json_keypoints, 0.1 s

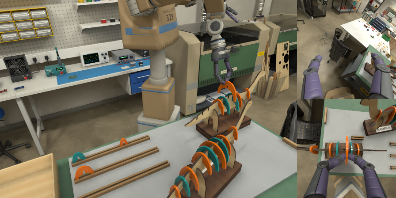R 401 -263 246, 29 -32 -90, -69 -73 4, 0, tips 0 -8 145, 0 8 146. L 425 295 437, 78 -35 -52, -12 -90 43, 126, tips 0 75 146, 0 -74 147. Base. Camera 381 -1117 619, -33 81 -49, 94 35 -6
{"right": {"points": [365.9, -224.6, 354.3, 407.5, -255.9, 245.7, 393.8, -270.4, 246.5], "thumb": [0.0, -7.5, 144.7], "index": [0.0, 8.4, 145.5]}, "left": {"points": [331.5, 337.1, 499.5, 416.2, 229.4, 468.3, 433.5, 360.3, 405.8], "thumb": [0.0, 74.6, 146.0], "index": [0.0, -74.1, 146.5]}, "base": [0.0, 0.0, 0.000]}

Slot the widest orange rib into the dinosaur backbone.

{"right": {"points": [370.4, -219.6, 331.7, 413.7, -250.4, 223.6, 400.2, -265.2, 224.3], "thumb": [0.0, 13.9, 131.9], "index": [0.0, -24.1, 123.9]}, "left": {"points": [331.4, 336.7, 499.6, 416.0, 229.0, 468.4, 433.6, 359.9, 406.0]}}
